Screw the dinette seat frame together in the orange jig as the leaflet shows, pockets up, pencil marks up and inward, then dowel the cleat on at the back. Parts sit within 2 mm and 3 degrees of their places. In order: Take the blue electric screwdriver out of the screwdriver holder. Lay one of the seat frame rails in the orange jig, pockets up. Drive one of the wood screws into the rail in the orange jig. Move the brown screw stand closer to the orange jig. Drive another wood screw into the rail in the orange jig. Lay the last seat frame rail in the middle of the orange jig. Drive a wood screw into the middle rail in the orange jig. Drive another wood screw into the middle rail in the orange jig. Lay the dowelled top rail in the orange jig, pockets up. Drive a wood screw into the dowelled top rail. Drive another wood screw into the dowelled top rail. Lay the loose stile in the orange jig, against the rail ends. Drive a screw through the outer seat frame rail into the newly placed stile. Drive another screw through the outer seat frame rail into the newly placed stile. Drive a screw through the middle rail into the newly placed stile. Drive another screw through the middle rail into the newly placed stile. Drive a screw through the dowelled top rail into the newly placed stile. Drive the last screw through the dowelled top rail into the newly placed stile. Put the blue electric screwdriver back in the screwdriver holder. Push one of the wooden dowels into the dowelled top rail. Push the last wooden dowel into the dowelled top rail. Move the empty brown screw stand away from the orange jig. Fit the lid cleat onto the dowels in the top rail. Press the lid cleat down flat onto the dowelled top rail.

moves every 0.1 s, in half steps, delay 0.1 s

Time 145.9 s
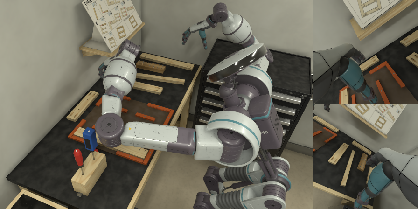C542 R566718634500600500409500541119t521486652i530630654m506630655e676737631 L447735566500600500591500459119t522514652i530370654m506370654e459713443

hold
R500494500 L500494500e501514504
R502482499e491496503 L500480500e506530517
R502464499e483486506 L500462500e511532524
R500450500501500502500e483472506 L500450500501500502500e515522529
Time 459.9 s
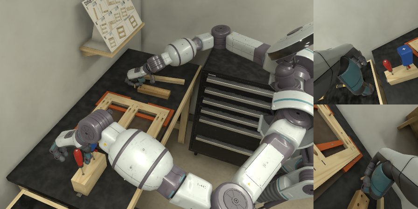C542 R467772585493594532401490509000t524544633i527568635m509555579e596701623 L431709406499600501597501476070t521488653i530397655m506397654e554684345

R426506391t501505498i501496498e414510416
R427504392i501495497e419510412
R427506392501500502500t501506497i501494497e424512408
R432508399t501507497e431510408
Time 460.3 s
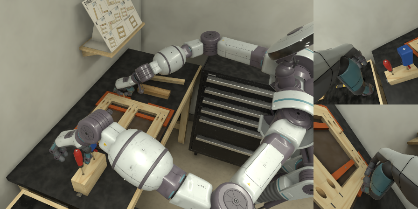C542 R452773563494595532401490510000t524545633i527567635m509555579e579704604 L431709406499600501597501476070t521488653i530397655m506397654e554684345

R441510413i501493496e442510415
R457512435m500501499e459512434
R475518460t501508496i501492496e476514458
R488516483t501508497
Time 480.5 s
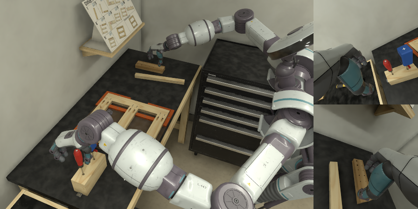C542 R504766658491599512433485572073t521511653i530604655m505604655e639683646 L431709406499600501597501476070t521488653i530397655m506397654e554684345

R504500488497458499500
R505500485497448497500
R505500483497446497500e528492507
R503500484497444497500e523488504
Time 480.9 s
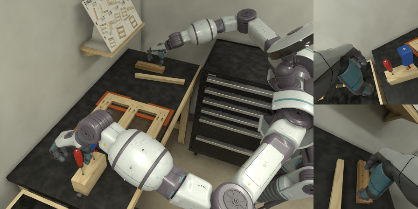C542 R505767655491599508412488546073t521511653i530604655m505604655e645683648 L431709406499600501597501476070t521488653i530397655m506397654e554684345

R503500484495444498500e520490503
R503498484495448498500
R503498486497450499500
R502498487499450498500
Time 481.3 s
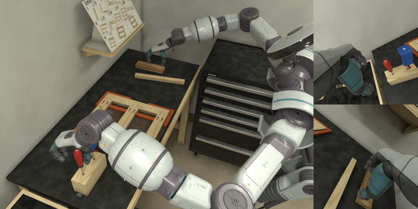C542 R506767652491600504402490515073t521511653i530604655m505604655e647682649 L431709406499600501597501476070t521488653i530397655m506397654e554684345

R502498487499450496500e496540501
R502500482499448496500e494550500
R502500482499446496500e484546497
R502500482499446496500e476538494
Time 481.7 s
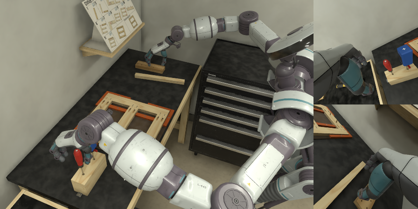C542 R506767649492600501403493479073t521511653i530604655m505604655e645690649 L431709406499600501597501476070t521488653i530397655m506397654e554684345

R502498482499444496500e462530490
R501500480499444496500e459524487
R500500481501444496500e450518484
R500502481501444496500e440516481
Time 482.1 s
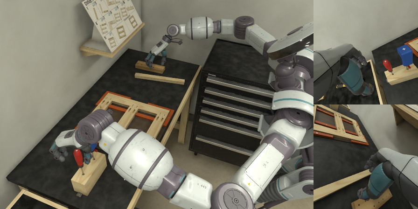C542 R507767645495600499421496439073t521511653i530604655m505604655e638696646 L431709406499600501597501476070t521488653i530397655m506397654e554684345

R500498481501444496500e439512478
R501500480501446496500e436510476
R501502480502446495500e433506473
R500504481502448495500e436504470
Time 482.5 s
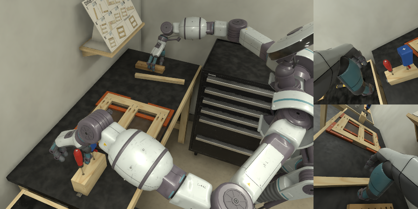C542 R508767641497600499450498413073t521511653i530604655m505604655e626698642 L431709406499600501597501476070t521488653i530397655m506397654e554684345

R498506482503452497500e440504471
R499522485503460497500e446510473
R500542489502470495500e454518474
R502556493501480496500e462524478
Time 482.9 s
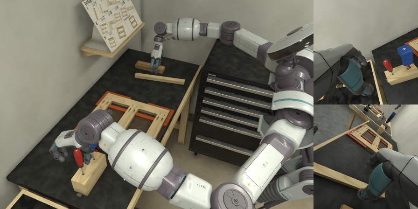C542 R507770638498600500475500403073t521511653i530604655m505604655e615700636 L431709405499600501597501476070t521488653i530397655m506397654e554684345

R499554498
R500536500
R502518499502500499500
R500502500
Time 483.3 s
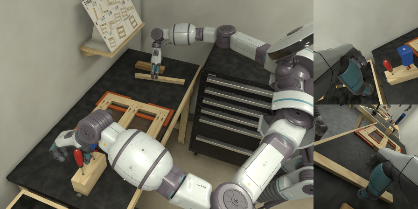C542 R508780638500600500481500402073t521511653i530604655m505604655e612704634 L431709406499600501597501476070t521488653i530397655m506397654e554684345

hold
hold
R500518500
R500534500
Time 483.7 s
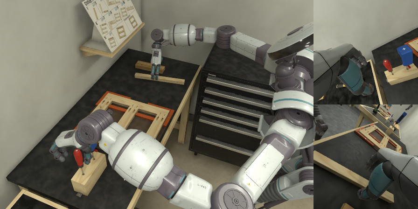C542 R508780638500600501481501402073t521511653i530604655m505604655e612704634 L431709406499600501597501476070t521488653i530397655m506397654e554684345

R500542500
R500536500
R500522500
hold
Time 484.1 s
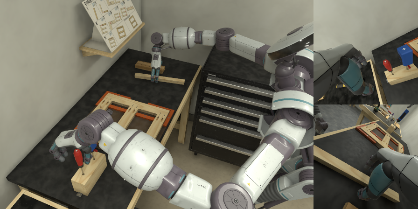C542 R508788638500600500481500402073t521511653i530604655m505604655e611708633 L431709406499600501597501476070t521488653i530397655m506397654e554684345

hold
hold
Rt500502500i500498500m501498500
Rt500505500i500495500m501495500
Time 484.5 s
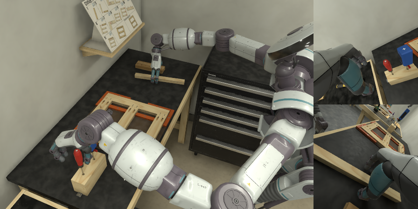C542 R508788638500600501481501402071t521512653i530603655m506604655e611708633 L431709406499600501597501476070t521488653i530397655m506397654e554684345

Rm500495500
Rt500505500i500495500m500495500
Rt500504500i500495500m500495500
Rt500504500i500495500m500494500
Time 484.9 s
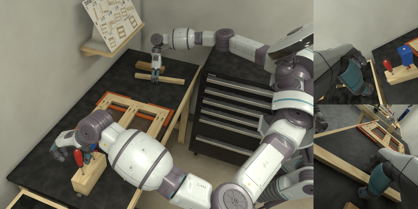C542 R508788638500600501481501402060t521517653i530598655m506598655e611708633 L431709406499600501597501476070t521488653i530397655m506397654e554684345

Rt500504500i500495500m500494500
Rt500504500i500495500m500494500
Rt500504500i500495500m500494500
Rt500504500i500495500m500494500
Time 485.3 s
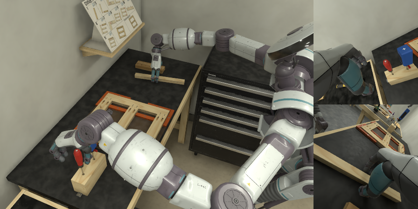C542 R508788638500600501481501402049t521522653i530591655m506590655e611708633 L431709406499600501597501476070t521488653i530397655m506397654e554684345

Rt500504500i500495500m500494500
Rt500504500i500495500m500494500
Rt500504500i500495500m500494500
Rt500504500i500495500m500494500
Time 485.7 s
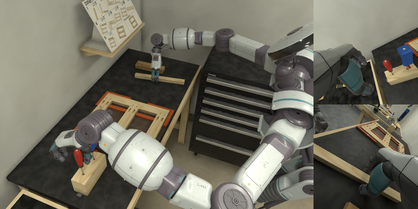C542 R508788638500600501481501402036t521527653i530584655m506582655e611708633 L431709406499600501597501476070t521488653i530397655m506397654e554684345

Rt500504500i500495500m500494500
Rt500505500i500495500m500494500
Rt500505500i500495500m500500499
Rt499500500i500494500
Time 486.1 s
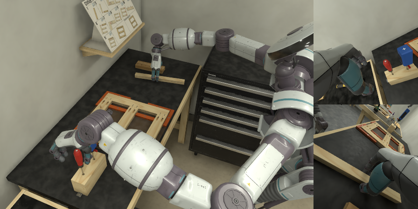C542 R508788638500600501481501402028t522530653i530579655m506578655e611708633 L431709406499600501597501476070t521488653i530397655m506397654e554684345

Rt500499500i500494500
Rt500506499i500497499m500497500
Rt501516497i500493497m500494499
Rt502525493i500488495m500491497
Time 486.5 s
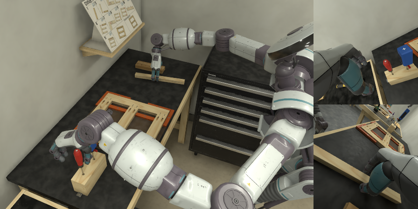C542 R508788638500600501481501402026t521531653i530577655m506578654e611708633 L431709406499600501597501476070t521488653i530397655m506397654e554684345

Rt502525493i500486495m500492497
Rt502525493i499485495m500491497
hold
hold
Ri500485495
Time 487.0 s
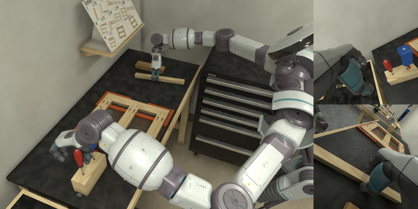C542 R508788638500600501481500402024t521532653i529577654m505577654e611708633 L431709406499600501597501476070t521488653i530397655m506397654e554684345

R500496500 L501502497t500497500i500502500m500502500
R500478500 L507508489499500498500t500494500i500505500m500505500
R500454500e507472508 L512516481t500491500i500509500m500508500
R501430497e509462512 L515518477t500489500i500511500m500510500
R501418496e510460511 L515516477t500489500i500511500m500511500
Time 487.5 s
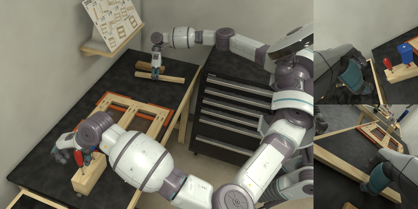C542 R508780638500600501481501402024t521532653i529577654m505577654e613704634 L433712403500600500597500476054t521479653i530405655m506404654e557685342

R492430490500504500500e509468507 L510510486t500491500i500505500m500505500
R481450477500510500500e506478504 Lt500498500i500505500m500505500
R463470456497522499500e498486501 Lt500498500m500503500
R443482436497534499500e495488498 Li500502500m500501500
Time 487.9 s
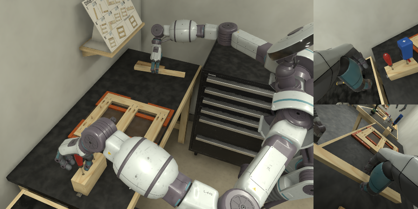C542 R505769634499600501476501403024t521532653i529577654m505577655e614698636 L434713401500600501597500476040t521472653i530412655m506411654e558685341

R429492415500542500500e490492495 Lt501488498i500508498m500504499
R418496404501548502500e487490492 Lt500499500i501500500m500501500
R415498399501552502500e476486487 Lt500495499i500504499m500503499
R413500400499552503500e468484482 Lt499505501i500496501m500499500
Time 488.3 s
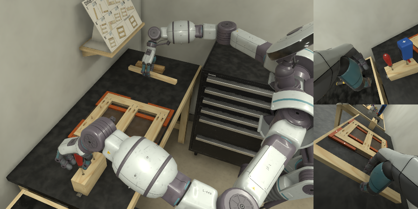C542 R490767617501600501447501415024t521532653i529577654m505577655e610696633 L434713401500600501597500476031t522467652i530417654m506414654e558685341

R411500400499552503500e461478476
R410498405499552503500e452470468 Lm500499501
R408496406501554502500e445464458
R407494408501554504500e434452447
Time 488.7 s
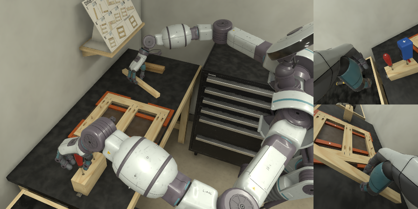C542 R470767594502600500417502444024t521532653i529577654m505577655e599690626 L434713401500600501597500476036t521470653i530414654m506414655e558685341

R405494407501554504500e424444432
R405494409501554504500e417442417
R402494410501554504500e413448402 L500500500
R400494413503552503500e412456385
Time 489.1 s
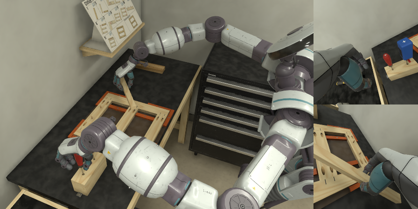C542 R451766575501600499402501480024t521532653i529577654m505577655e582680609 L434713401500600501597500476036t521470653i530414654m506414655e558685341

R398492413503552503500e412480374
R401492415503554503500e416506369
R405494420504550505500e424528366
R413506425503546503500e432550359
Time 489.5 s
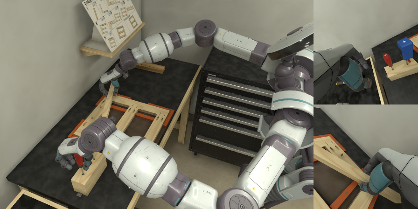C542 R433765559501600499401501512024t521532653i529577654m505577655e565681582 L434713401500600501597500476036t521470653i530414654m506414655e558685341

R430518442503536503500e450558373
R453534459503524503500e465566402
R474540482503512503500e481560441
R490542495503506501500e493550469
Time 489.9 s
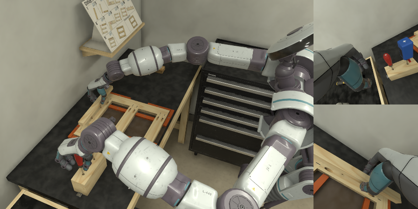C542 R421769548500600499406500534024t521532653i529577654m505577655e557694561 L434713400500600501597500476036t521470653i530414654m506414655e558685341

R496526501e500528487
hold
R500498500
R502502499501500502500m501490496
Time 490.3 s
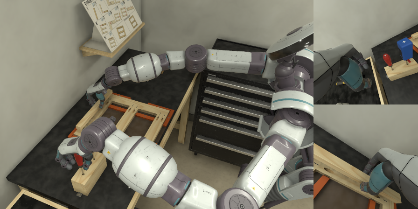C542 R420774548500600500406500535024t521532653i529577654m505577655e557697559 L434713401500600501597500476036t521470653i530414654m506414655e558685341

hold
hold
R499504503499500498500
R499508503498498494500
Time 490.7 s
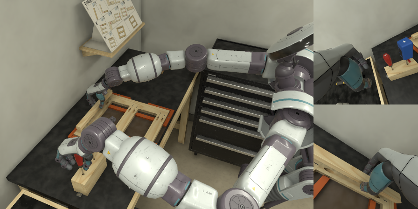C542 R420774548499600501406499535024t521532653i530577654m506577654e557697560 L434713401500600501597500476036t521470653i530414654m506414655e558685341

R498514501
R498514501e500524487
R501516502e501524497
R501516502
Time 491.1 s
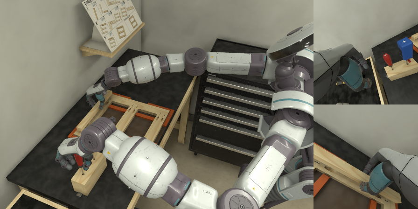C542 R420777548502600500406502534024t521532653i530577654m506577654e557702556 L434713401500600501597500476036t521470653i530414654m506414655e558685341

R500510500
hold
hold
R500518500
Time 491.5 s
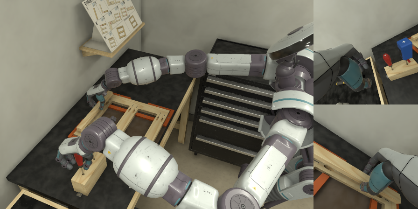C542 R420778548501600500406501534024t521532653i530576654m506577654e557703556 L434713401500600501597500476036t521470653i530414654m506414655e558685341

R500526500
hold
R499522498
L494504502499500498500
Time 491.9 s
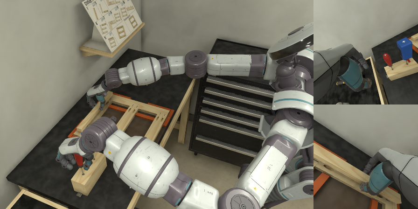C542 R420778548501600500406501534024t521532653i530576654m506576654e557704555 L435713401500600501597501476036t521470653i530414654m506414655e558685341

hold
Rm500492497
R500520500499500498500t502519495i500489496m500494498 L495500504500502500500
R499514498t500506499i500496499m500498499 L488500519500506500500
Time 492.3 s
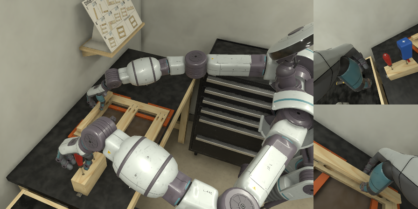C542 R420778548501600500406501534024t521532653i530576654m506576654e557704555 L435713401500600500597500476036t521470653i530414654m506414655e558685341

R499508498t500499500i500501500m501500500e501510504 L477498542500510500500
R497504499e504510505 L465496574498518501500
R500502500t500499500m500501500e502508506 L456492597498522501500
R500496500i500501500 L453492611500524500500
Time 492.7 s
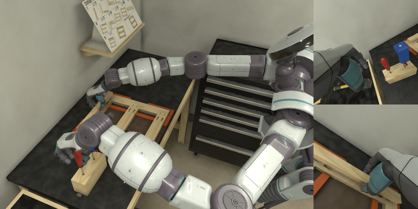C542 R420779548502600500406502534028t521530653i530578654m506578654e557705556 L429712412500600500594500467036t521470653i530414654m506414655e549684350

R500494500t500498500i500503500m500503500 L453494617500524500500
R500486500t500496500i500508500m500507500 L456498620500524500500
R500474500i500507500m500507500 L456500620500522500500e438490588
R501450502t500499500 L460504614501518502500e447490583
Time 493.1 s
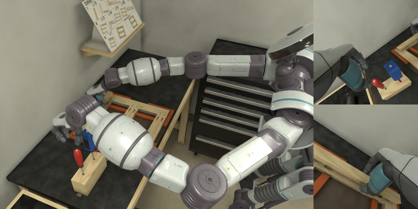C542 R420777548502600500406502534036t521527653i530583654m506583654e557704557 L420711436501600500587499451036t521470653i530414654m506414655e534682367

R503428501t500502500 L469508607499514503500e454496578
R506430504500498500500t500503500 L477518595499508503500e464502566
R513456506500494500500t500503500 L484528591501506502500e472506557
R522486520500488500500 L489542593
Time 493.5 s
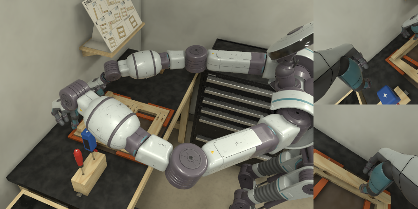C542 R421764549502600500406501534037t521528653i530586654m506586654e558697564 L413714457501600499582499443036t521470653i530414654m506414655e526682382

R531506531500484500500 L496554601500504500500
R545524548500480500500 L501566608
R554528555498478501500e548508608 L505572609e479522554
R550524550498482501500 L508576604e481522554
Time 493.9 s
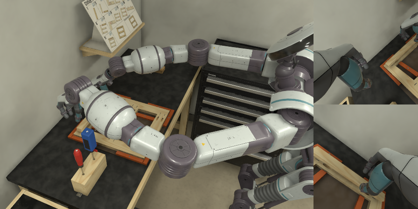C542 R428766556501600501402500522036t521530653i530586654m506586654e566697584 L412725479501600499581499441036t521470653i530414654m506414655e520687395

R536518534498486501500 L511576600e484526555
R517510513 L512580598e483532559
R506506504 L511584596501498502500e487532558
L513588595e488534560
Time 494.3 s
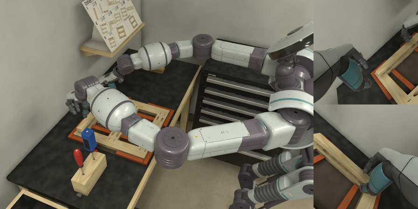C542 R434769562500600501401500514036t521530653i530586654m506586654e570698592 L414744502501600499581499442036t521470653i530414654m506414655e517692407

L514586593501498502500e491536558
L514584580e494536553
L513580559e497536544
L507566531e499530526
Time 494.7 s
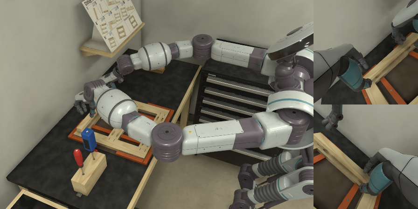C542 R434769562500600500401500514036t521530653i530586654m506586654e570698592 L417759518500600499582499442036t521470653i530414654m506414655e515700419

L503550514
L500526500502498499500
L500510500
hold
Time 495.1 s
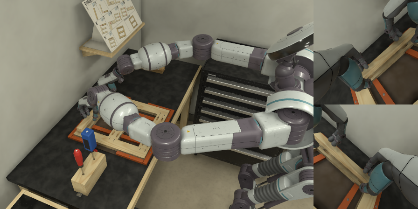C542 R434769562500600500401500514036t521530653i530586654m506586654e570698592 L417768520501600500582499443036t521470653i530414654m506414655e515703421

hold
hold
hold
hold
hold
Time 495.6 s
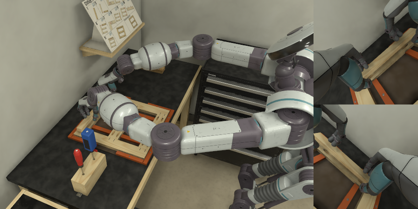C542 R434769562500600500401500514036t521530653i530586654m506586654e570698592 L417768521501600500582499443036t521470653i530414654m506414655e515703421

hold
R500510500 L498510501
R499520498 L497518499
R499524498 L500524500
R500520500 L500520500
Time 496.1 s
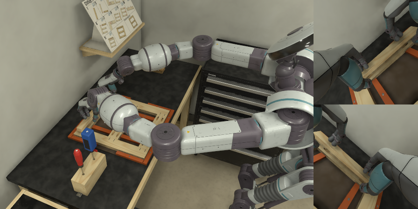C542 R434773562500600500401500514036t521530653i530586654m506586654e570700591 L417772521501600500582499443036t521470653i530414654m506414655e515705421

R500518500 L500518500
R502520499 L502522499
R500528500 L500530500
R498536501 L498536501
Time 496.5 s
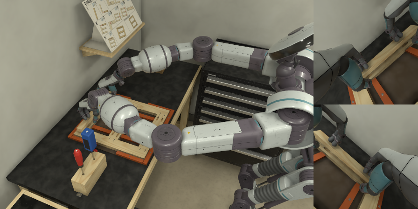C542 R434773562499600500401499514036t521530653i530587654m506586654e570702591 L417772521500600501582501443036t521470653i530414654m506414654e515706421

R498540501 L498542501
R498544501 L500546500m499499500
R498548501i501500501m500501501 L500550500
R498552501 L498554501i501499501
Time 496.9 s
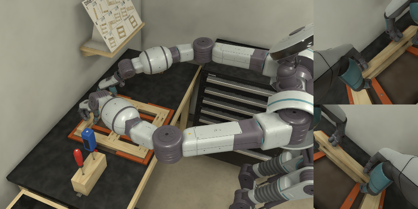C542 R434775562497600500401497514036t521530653i529586654m506585654e570703591 L417774521498600502582503443036t521470653i529414654m506414654e516708421

R498556501m500502501 L498558501494502496500e498510513
R498560501 L498562501m500498501
R498562501 L498564501i501499502
R498566501m500503501 L496566501
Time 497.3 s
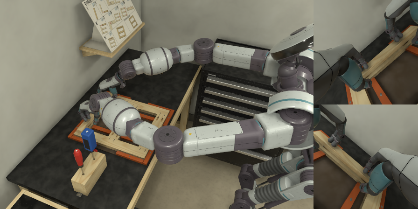C542 R434776562495600500401495514036t521530653i530586654m506585654e570705591 L417775521496600503582505443036t521470653i529414654m505414654e516708421

R496568501i501501502 L496568501
R496570501m500503502 L496570501i501498502m500498501
L498572501i502497502
hold
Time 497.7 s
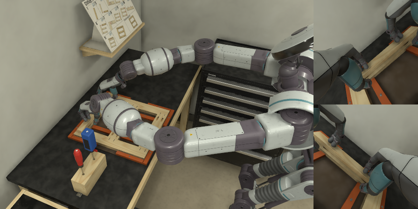C542 R434776562493600500401494515036t521530653i530586655m506586654e571705591 L417775521496600504582506443036t521470653i529415655m506414654e516709420

Lm501498501
hold
Rm499504502
Li502497501
R496566499t500499500i501503501m499505502 L497568503t500502500i502495501m500497501
R496548499t500495500i501508501m500510502e489500483 L497548503t500505500i502490501m500492501
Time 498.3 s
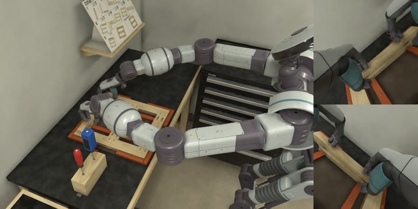C542 R434776562494600500401494515036t521529653i530586655m506586654e571705592 L417776520495600504582506444037t521471653i530414654m506413654e516709420

R496522501501498485500t500492500i501512501m500514501 L497524503t500508500i502486501m500488501
R496488501t500490500i501517501m500519501 L497490503t500510500i502481501m499483501
R497454499t500489500i501521500m500521500 L497454503t500511500i501477500m499481500
R508418497t500490500i500515499m500512499e503448509 L505418496t501510500i500484499e497450492
